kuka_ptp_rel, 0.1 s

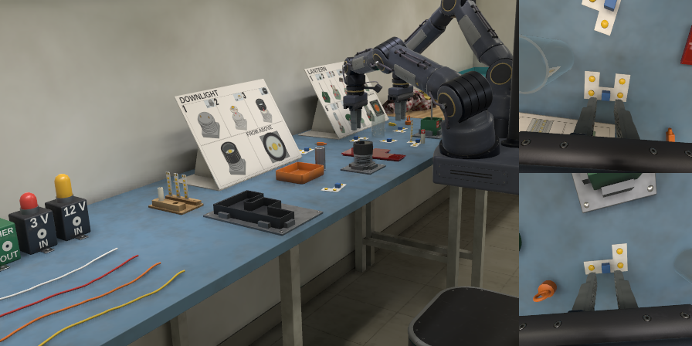R joints 7 39 -17 85 -10 50 -5, 508 -374 54, 0 0 -100, 15 99 0, 24. L joints -32 84 7 29 -24 80 43, 584 -150 53, 0 0 -100, -6 100 0, 24. Torso joints 468. Base. Camera -459 1728 486, 61 -75 -27, -79 -62 -6

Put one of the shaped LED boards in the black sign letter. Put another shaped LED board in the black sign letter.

R: PTP_REL {A1 0.42, A2 1.10, A3 0.08, A4 0.19, A5 0.08, A6 -1.33, A7 0.01}
L: PTP_REL {A1 0.24, A2 0.88, A3 -0.14, A4 -0.01, A5 -0.02, A6 -0.91, A7 0.00}
